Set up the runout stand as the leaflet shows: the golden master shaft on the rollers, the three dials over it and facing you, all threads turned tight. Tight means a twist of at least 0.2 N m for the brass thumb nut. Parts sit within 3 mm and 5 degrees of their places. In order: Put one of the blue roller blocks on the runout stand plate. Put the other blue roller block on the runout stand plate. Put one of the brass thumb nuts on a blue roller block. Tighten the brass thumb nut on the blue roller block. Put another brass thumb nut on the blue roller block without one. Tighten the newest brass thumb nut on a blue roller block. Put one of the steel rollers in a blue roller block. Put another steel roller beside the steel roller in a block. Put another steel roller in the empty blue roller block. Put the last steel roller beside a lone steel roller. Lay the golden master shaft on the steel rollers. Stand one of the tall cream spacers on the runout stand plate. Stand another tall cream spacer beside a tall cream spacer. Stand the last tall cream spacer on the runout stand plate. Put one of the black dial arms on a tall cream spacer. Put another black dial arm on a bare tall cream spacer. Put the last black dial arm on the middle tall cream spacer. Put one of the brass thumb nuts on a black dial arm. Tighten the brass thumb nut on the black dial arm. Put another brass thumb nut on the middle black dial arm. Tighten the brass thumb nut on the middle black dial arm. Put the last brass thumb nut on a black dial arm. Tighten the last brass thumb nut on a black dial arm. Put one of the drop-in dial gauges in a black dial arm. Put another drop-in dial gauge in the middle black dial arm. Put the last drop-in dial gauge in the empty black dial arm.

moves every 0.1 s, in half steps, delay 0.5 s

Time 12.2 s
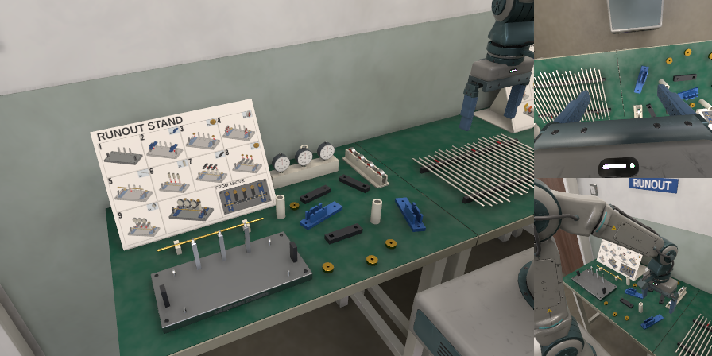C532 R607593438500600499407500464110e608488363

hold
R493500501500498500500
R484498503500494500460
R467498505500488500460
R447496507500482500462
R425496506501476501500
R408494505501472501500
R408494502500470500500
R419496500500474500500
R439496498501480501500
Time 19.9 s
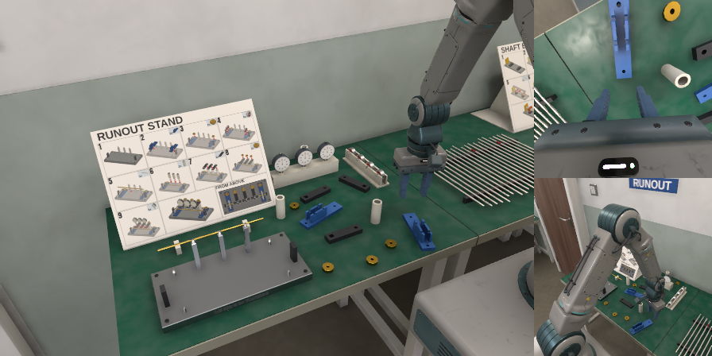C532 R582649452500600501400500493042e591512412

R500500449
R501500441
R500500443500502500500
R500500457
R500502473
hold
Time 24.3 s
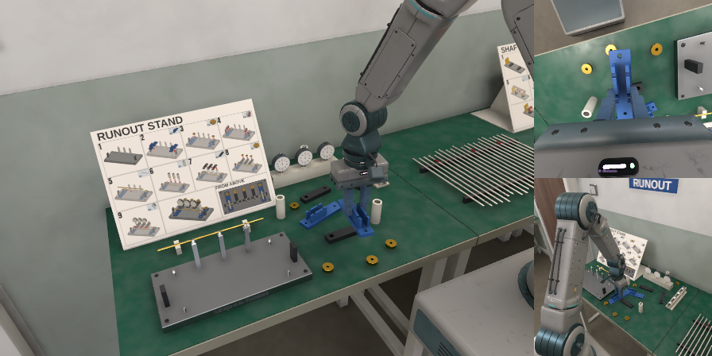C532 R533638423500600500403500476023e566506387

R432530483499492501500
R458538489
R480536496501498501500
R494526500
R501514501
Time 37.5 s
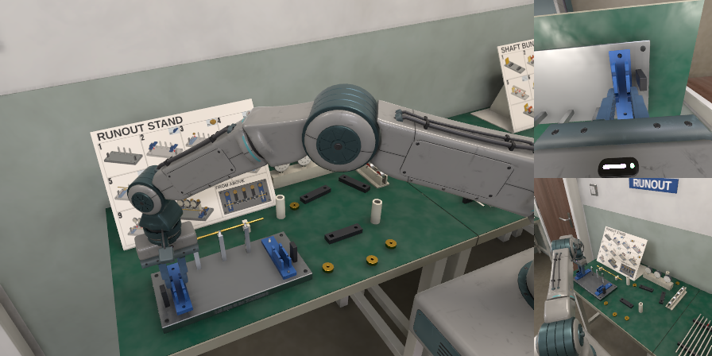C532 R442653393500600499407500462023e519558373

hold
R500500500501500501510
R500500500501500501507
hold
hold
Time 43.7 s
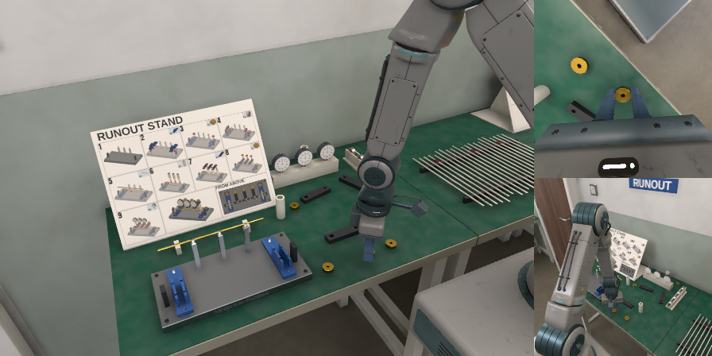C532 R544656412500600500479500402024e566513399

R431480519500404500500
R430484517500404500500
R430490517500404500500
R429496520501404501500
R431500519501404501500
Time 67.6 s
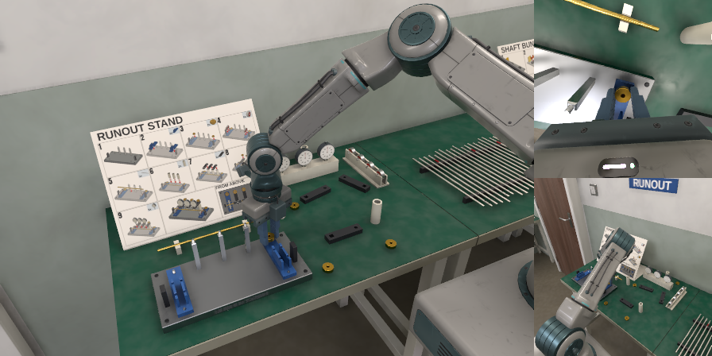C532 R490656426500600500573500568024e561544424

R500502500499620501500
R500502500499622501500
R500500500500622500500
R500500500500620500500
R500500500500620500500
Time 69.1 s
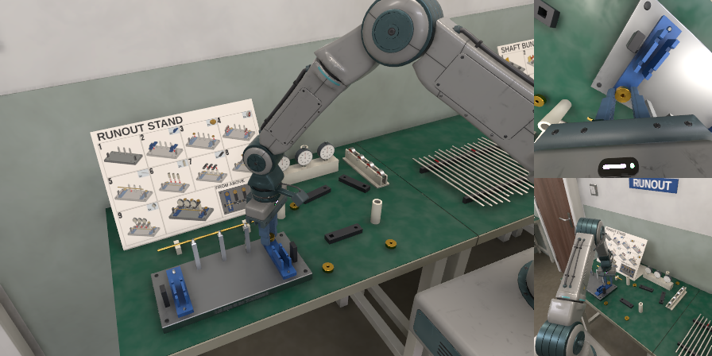C532 R490656426500600501433500426024e543532398

R495500494499620501500
R495500494499620501500
R495500494500620503500
R495500494500620503500
R495502494497612503510
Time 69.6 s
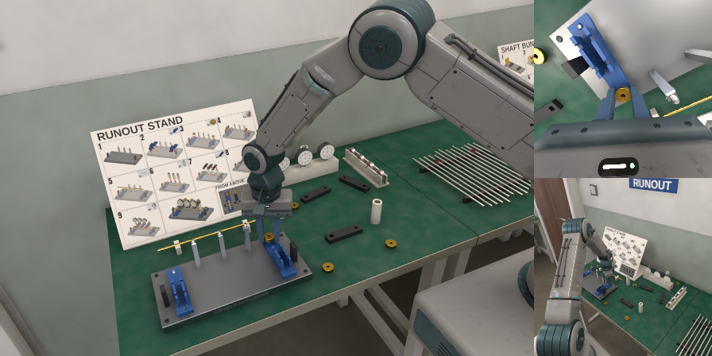C532 R490657426501600500402501517024e538532390

R493500495499570501500
R493500495500526503500
hold
R504500502500492500500
R501502501500448500500
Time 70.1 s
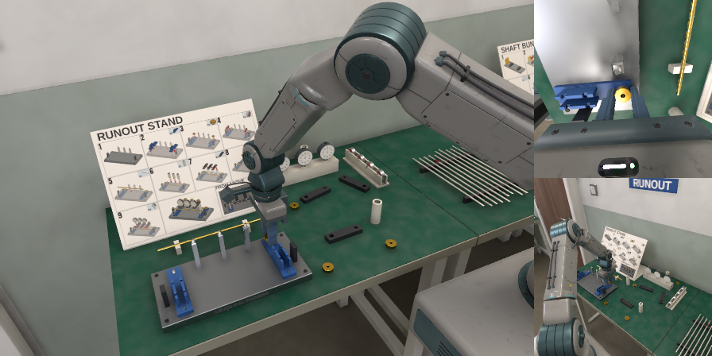C532 R491657426501600500482500598024e530535378

R501502501500404500500
R503498503501384499500
R501498501501380499500
R499500499500378500500
R500500500500380500500
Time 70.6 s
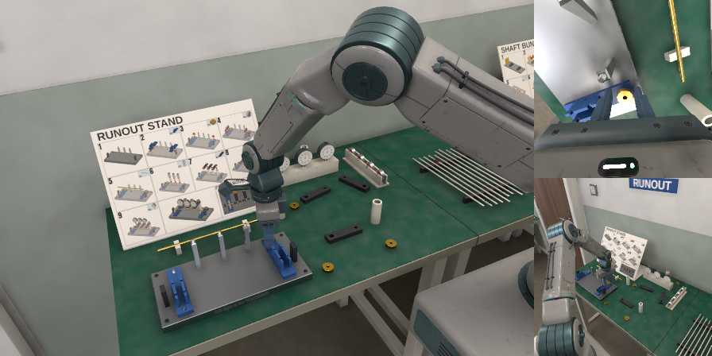C532 R490657425500600500478500598034e530535378

R501500501500380500500
R501500499500380500500
R500500500501380501500
R501498501501380501500
R501498501501380499500
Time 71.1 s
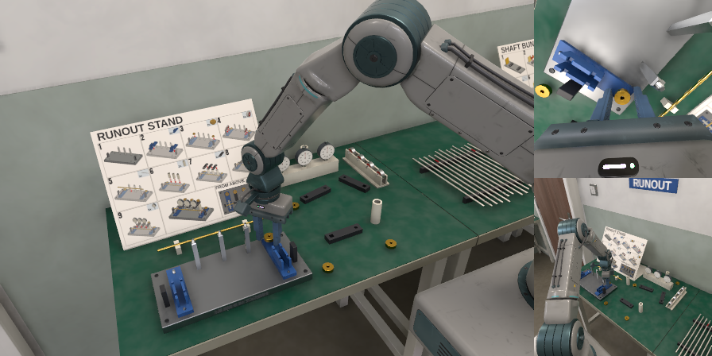C532 R490657426500600500403500524034e537533388

R501500501501380499500
R500502500501378499500
R503500500500378500500
R501500499500380500500
R500500500501380499500
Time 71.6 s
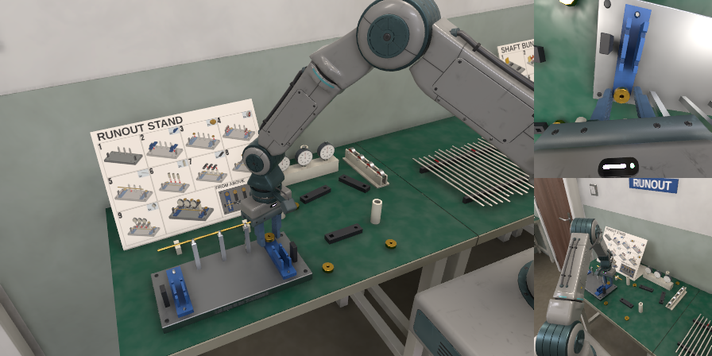C532 R490657426500600500428500431034e542532397

R500500500501380499500e526518541
R501500501500380500500
R501502501500380500500
R500500500500380500500
R501500499501380499500
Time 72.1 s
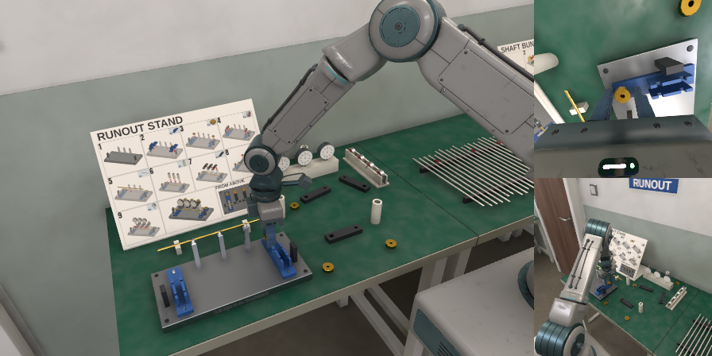C532 R490657426500600500542500409034e550535408

R501500501501380499500
R501502499500380500500
R500500500500388500466
R501500501500428500500
R500500500
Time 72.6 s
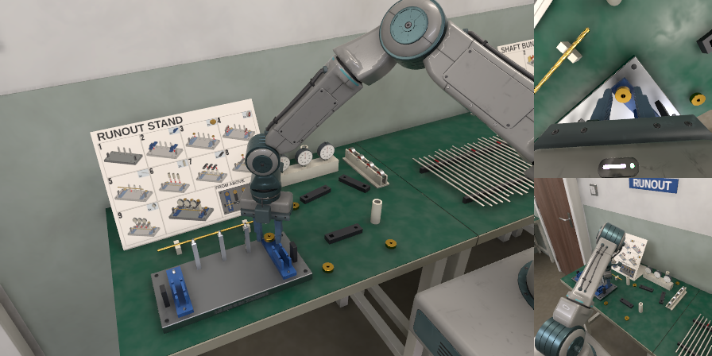C532 R490657426500600500599500487034e556539417

hold
hold
hold
R500500500500550500500
R500500500500600500500
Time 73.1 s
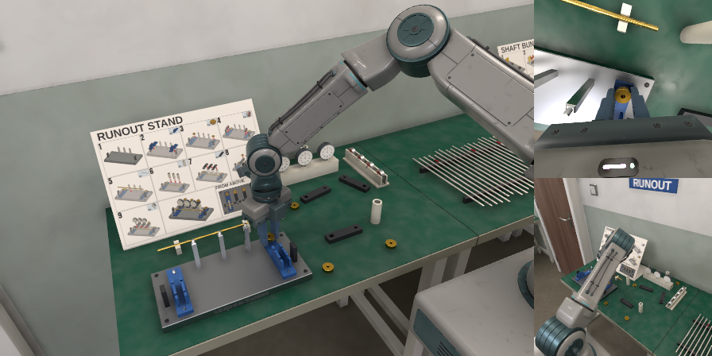C532 R490657426500600500573500568024e561545423

R500500500500620500500
R500500500499620501500
R500500500499620501500
R500500500500620500500
R500500500500622500500
R500498500500622500500
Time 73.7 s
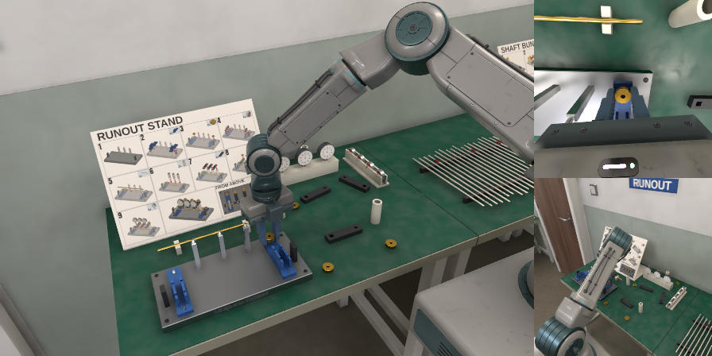C532 R490657426500600500596500528024e558541419

R499498499500620500500
R499498499500620500500
R499498499500620500500
R499498499500620500500
R499498499499620501500
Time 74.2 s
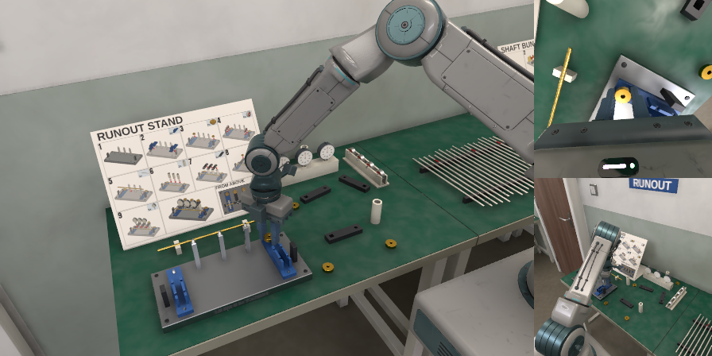C532 R490657426500600500574500433024e553537412

R499498499499622501500
R499498499499622501500
R497498497499620501500
R497498497499620501500
R497498497499620501500
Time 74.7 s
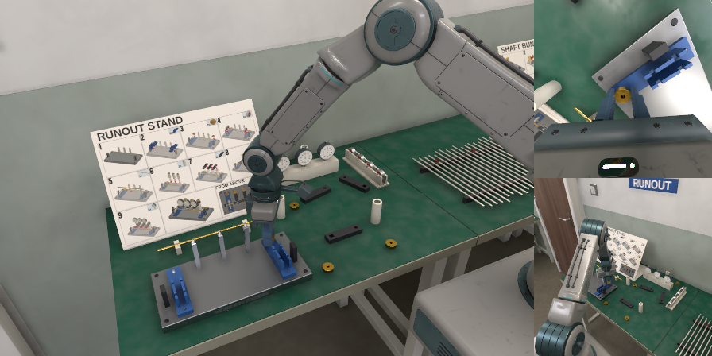C532 R490657426500600500461500408024e544533400

R497498497499620501500
R496498496499620501500
R496498496499620501500
R496500496499620501500
R495500494499620501500
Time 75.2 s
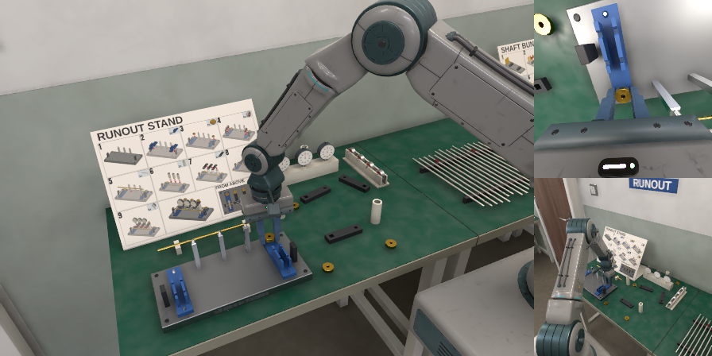C532 R490657426501600500400501495024e538533390

R495500494499620501500
R495500494499620501500
R495500494499612501510
R493500495499572501500
hold
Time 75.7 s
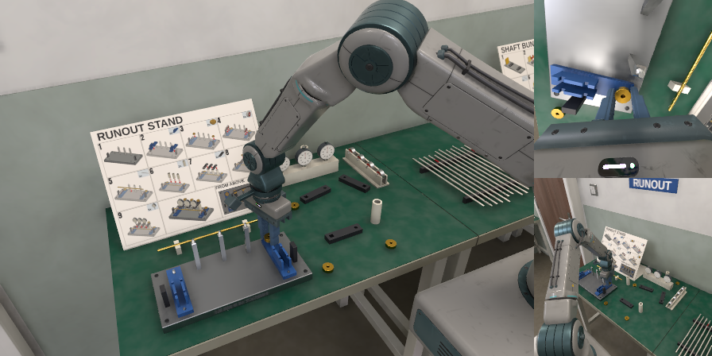C532 R491657426501600500452500588024e531535380

R503500500
R503500500500492500500
R503500500500450500500
R503500500500404500500
R501500501500384500500
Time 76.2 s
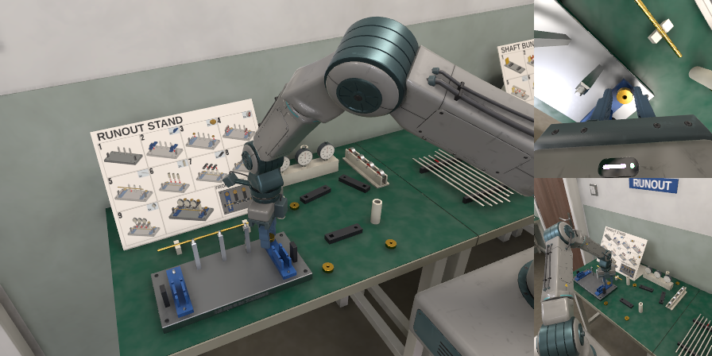C532 R490657426500600500537500593034e527538373

R501500501503380500500
R500500500503378500500
R500500500500378500500
R500498503500380500500
R501498501501380499500
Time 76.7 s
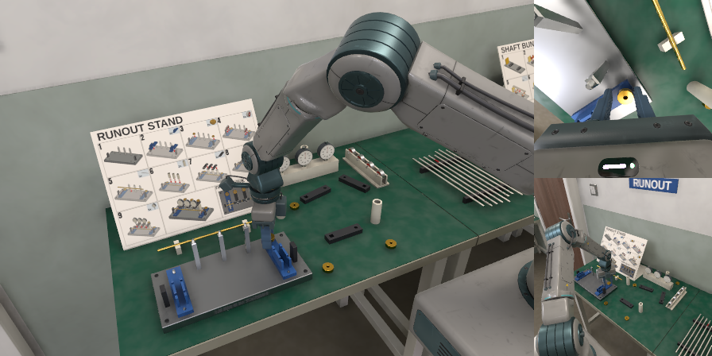C532 R490657426500600500491500600034e530536378

R501500499501380499500e529494544
R500500500500380500500
R503500503500380500500
R501500501500380500500
R501500499501380499500
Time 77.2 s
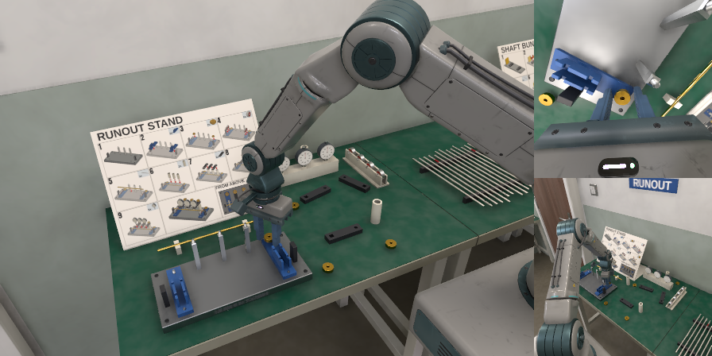C532 R490657426500600500406500535034e536533388

R500500500501380499500
R500500500500380500500
R501500501500380500500
R503500500501380499500
R501500499501378499500
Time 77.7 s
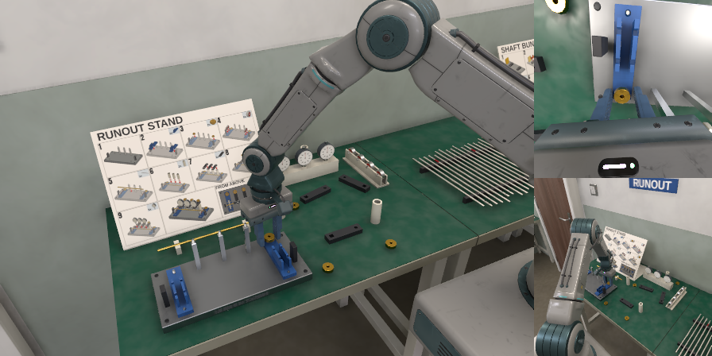C532 R490657426500600500420500439034e542533398

R500500500500378500500
R501500501500380500500
R501500501500380500500
R501500499501380499500
R501502501501380499500
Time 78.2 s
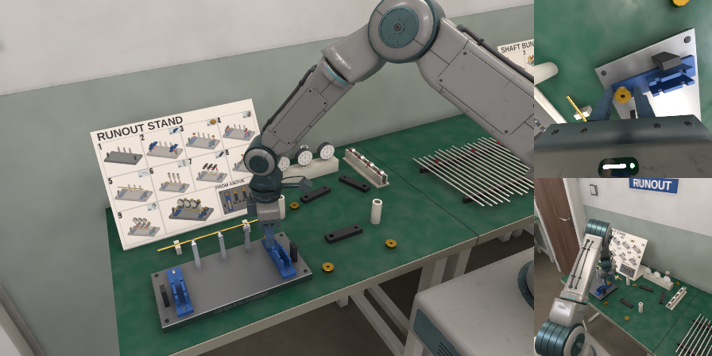C532 R490657426500600500520500402034e549535407

R500500500500380500500
R500500500500380500500
R501500501500388500466
R500502500500428500500
R500500500
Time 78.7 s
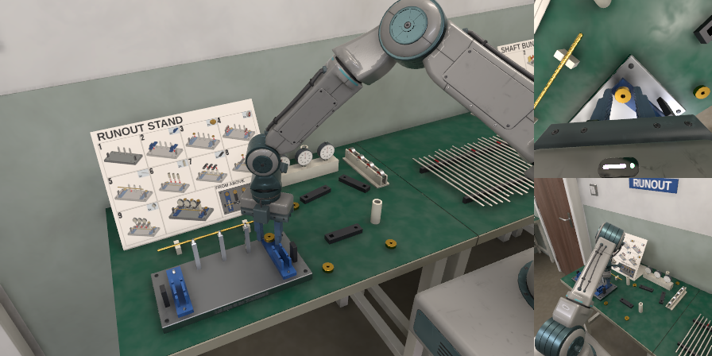C532 R490657426500600500599500487034e557540418

hold
hold
hold
R500500500500550500500
R500500500500600500500
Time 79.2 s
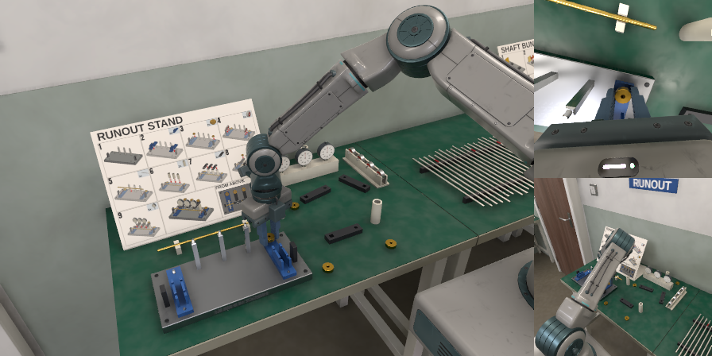C532 R490657426500600500573500568025e561545424

R500500500500620500500
R500500500500620500500
R500500500500620500500
R499500499500620500500
R499500499500622500500
R499500499501622501500
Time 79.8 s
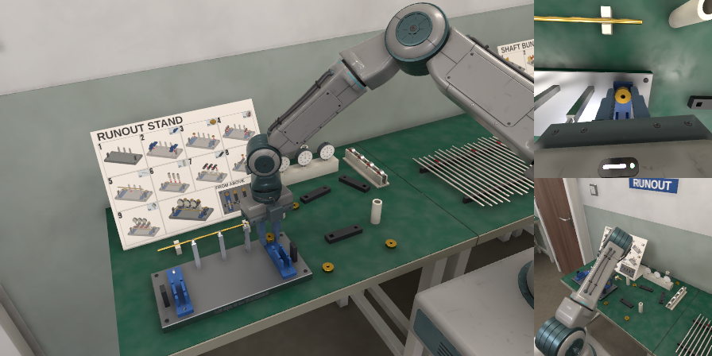C532 R490657426500600500596500528024e558541420

R499500499501620501500
R499500499499620501500
R499500499499620501500
R499500499500620500500
R499500499500620500500
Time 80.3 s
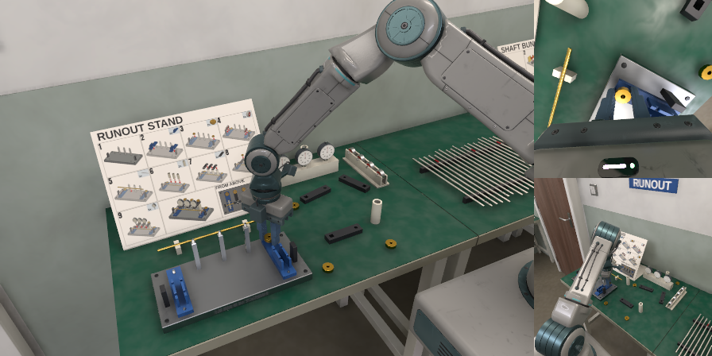C532 R490657426500600500574499433024e552537412

R499500499499622501500
R497500497499622501500
R497500497499620501500
R497500497499620501500
R497500497499620501500
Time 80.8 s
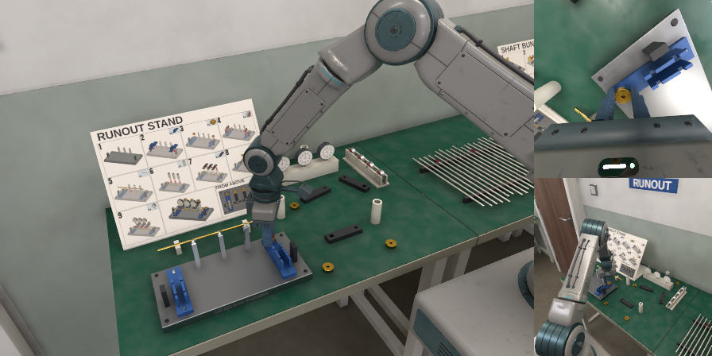C532 R490657426500600500461500408024e544533400

R497500497499620501500
R496500496499620501500
R496500496499620501500
R496500496499620501500
R496500496499622501500
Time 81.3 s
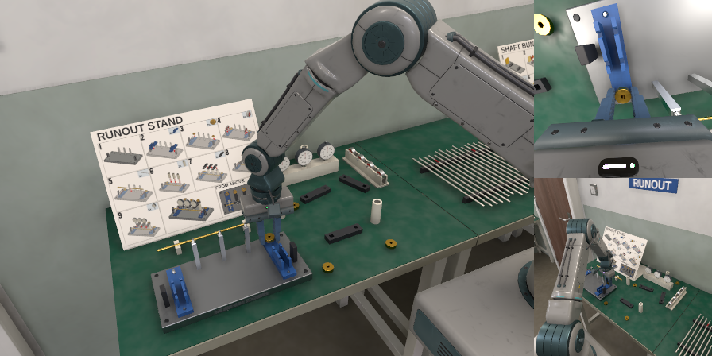C532 R490657426501600500400501495024e538533390

R496500496499622501500
R496500496499620501500
R496500496499612501510
R496500496499570501500
R496500496499526501500
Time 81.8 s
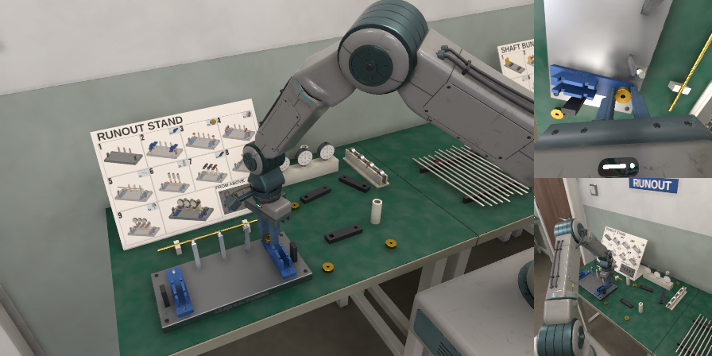C532 R491657426500600500443500582024e533535382

hold
R500502500500490500500
R500500500501448499500
R501500501501404499500
R501500501500384500500
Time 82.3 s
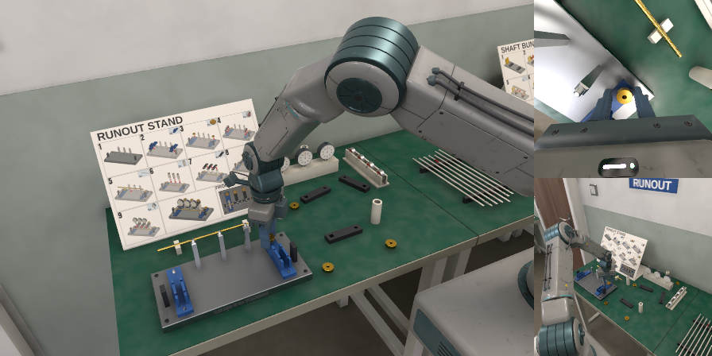C532 R490657426500600500537500593035e527538373

R501498501500380500500
R500498500500380500500
R501500499501380499500e527488545
R501500501503378500500
R501498501500378500500
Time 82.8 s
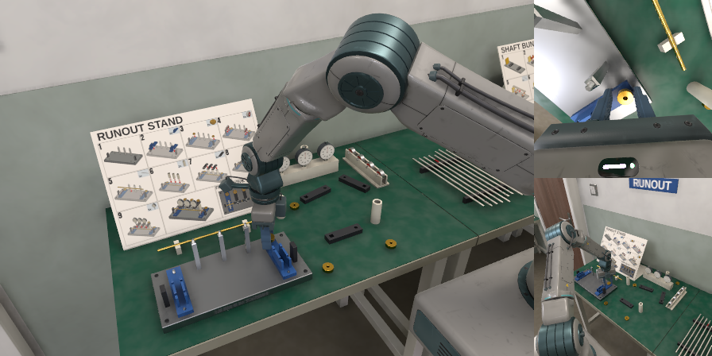C532 R490658426500600500491500600034e530536378

R501500501500380500500
R501500501500380500500
R501500499501380499500
R501500499501380499500
R500500500500380500500
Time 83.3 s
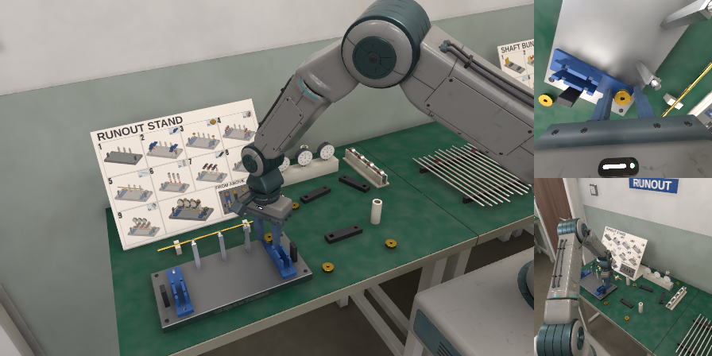C532 R490657426500600501406500535034e537533390

R501500501500380500500
R501500501501380499500
R501500499501380499500
R500500500500380500500
R501500501500380500500
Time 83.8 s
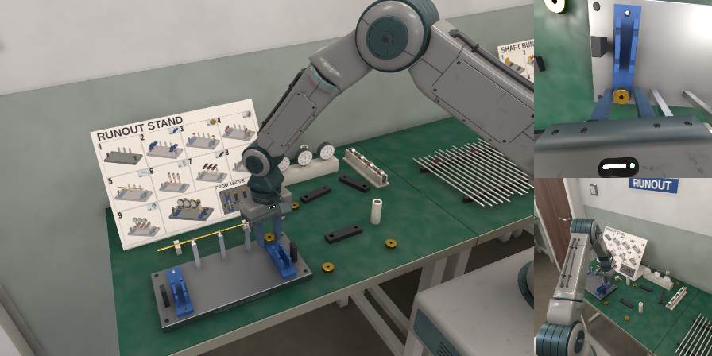C532 R490657425500600500428500431034e544533400

R501500501501380499500
R501500499501380499500
R500500500500380500500
R501500501500378500500
R501502501500378500500
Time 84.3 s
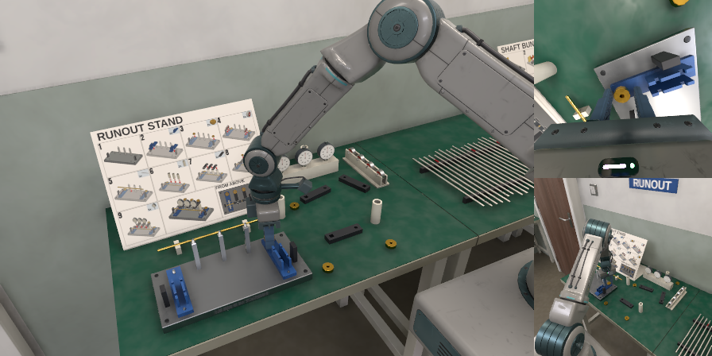C532 R490657426500600500531500405034e550536410

R501500499501380499500
R501500499501380499500
R500500500500388500465
R501502501500430500500
R500500500500474500500
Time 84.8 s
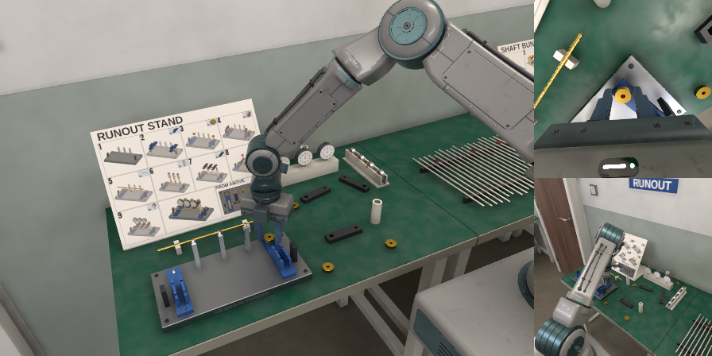C532 R490657426500600500599500488034e557541419

R500500500
hold
hold
R500500500500550500500
R500500500500600500500
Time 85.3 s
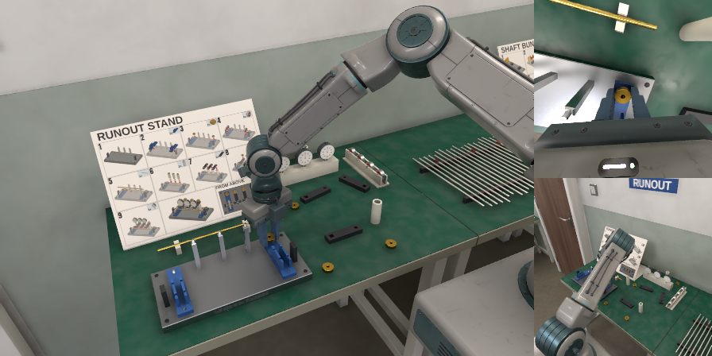C532 R490657426500600500573500568025e561545424

R500500500499620501500
R500500500499620501500
R500500500500620500500
R500500500500622500500
R500500500500622500500
R499500499500620500500
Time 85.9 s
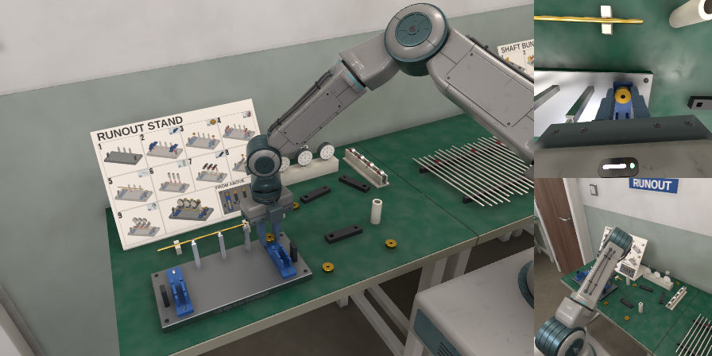C532 R490657426500600500592500538025e559543421

R499500499500620500500
R499500499500620500500
R499500499500622500500
R499500499499622501500
R499500499499620501500
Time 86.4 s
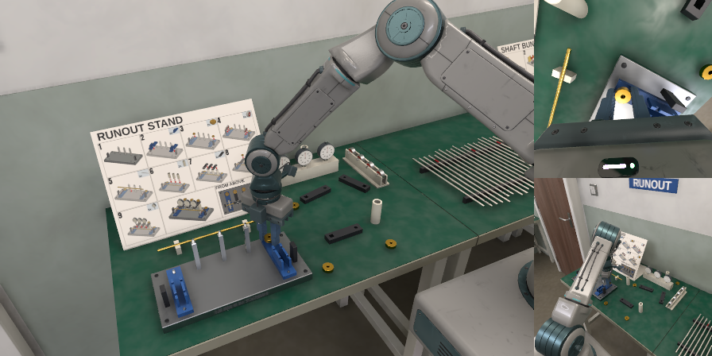C532 R490657426500600500566500425025e551536411

R499500499499620501500
R497500497499620501500
R497500497499620501500
R497500497499620501500
R497500497499620501500
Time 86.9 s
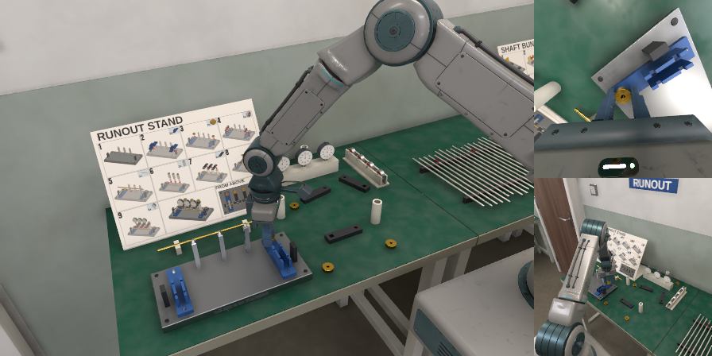C532 R490658426500600500471500404025e546534403

R497500497499620501500e481502469
R496500496499622501500
R496500496499622501500
R496500496499620501500
R496500496499620501500
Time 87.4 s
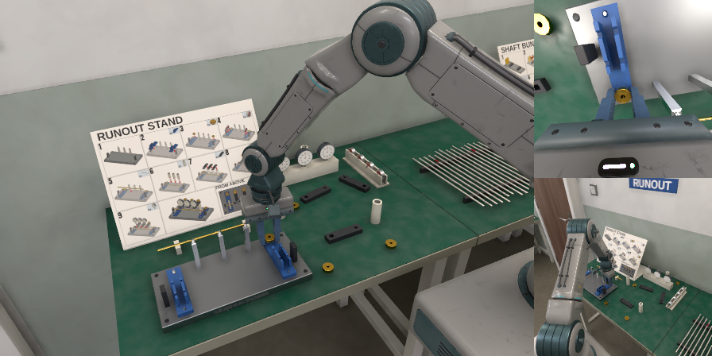C532 R490658426501600500400501495025e538533390

R496500496499620501500
R496500496499620501500
R496500496499612501510
R495500494499570501509
R499500499500526500500
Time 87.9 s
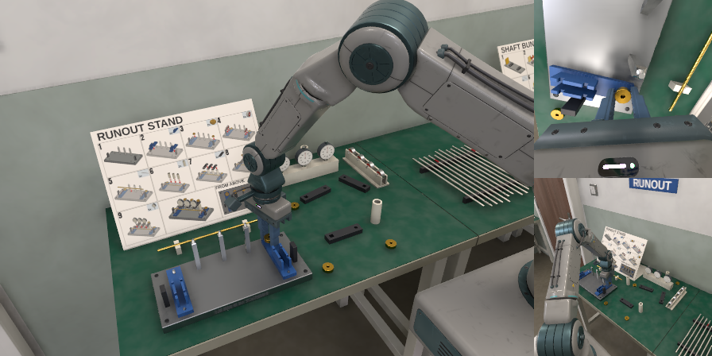C532 R491658426501600500453500588025e532535381

hold
R501502499500490500500
R501502499500448500500
R501500501500406500500
R501500501500384500500
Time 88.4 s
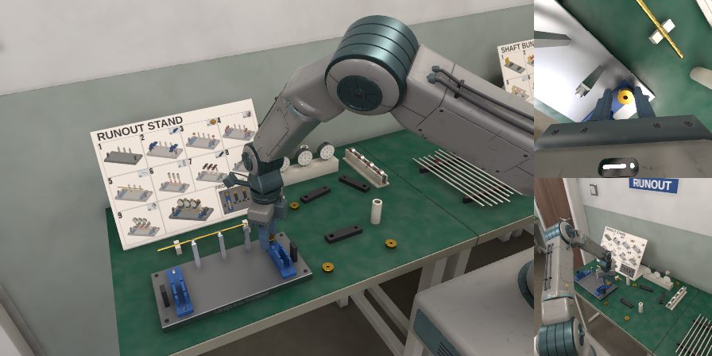C532 R490657426500600500537500593034e527538374

R501498501501378499500
R500498500501378499500
R500500500500380500500
R501500501500380500500
R501500501500380500500
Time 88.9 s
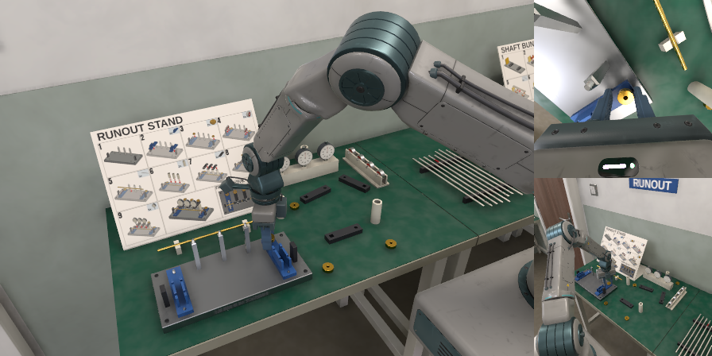C532 R490658426500600500492500600034e531536379

R500500500500380500500
R500500500500380500500
R501500501501380499500
R503500500503380500500
R501500499500378500500
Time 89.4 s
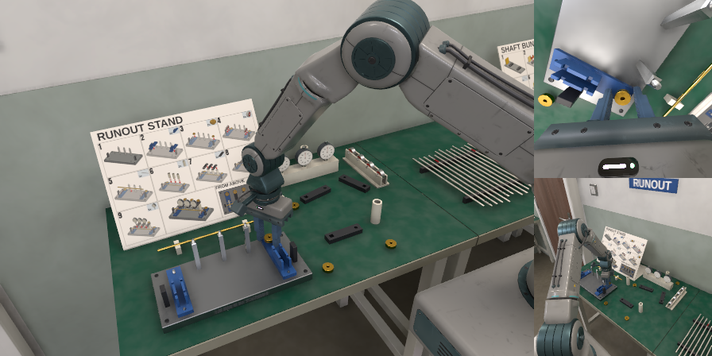C532 R490658426500600500406500535034e537533389

R501500501500378500500
R501500501500380500500
R501500499501380499500
R500500500501380499500
R501500501500380500500
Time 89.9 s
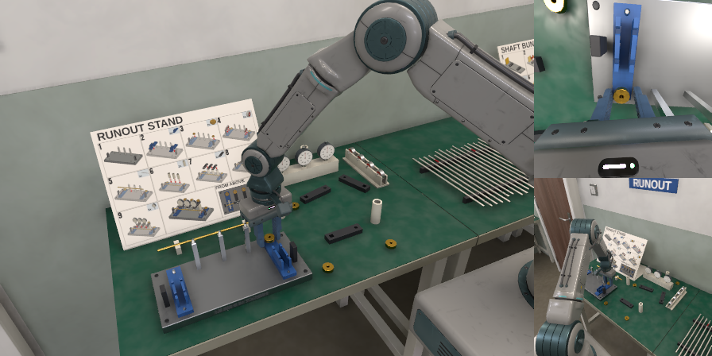C532 R490658426500600500428500431034e543533399

R501500501500380500500
R503500500501380499500
R500500500501380499500
R500500500500380500500
R501500501500380500500
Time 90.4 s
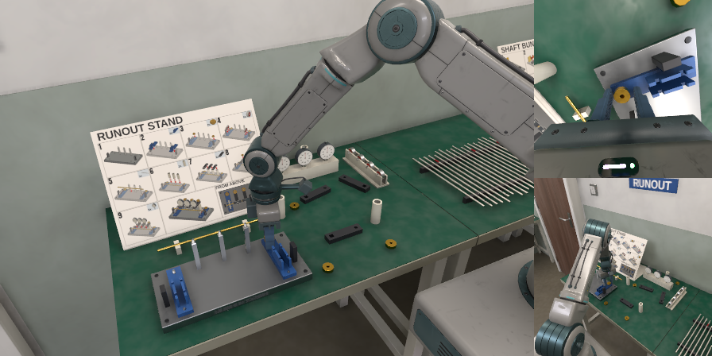C532 R490658426500600500531500405034e550536409

R501500501500380500500
R501502499500378500500e525530534
R500500500500386500466
R500500500500430500500
R500500500500474500500
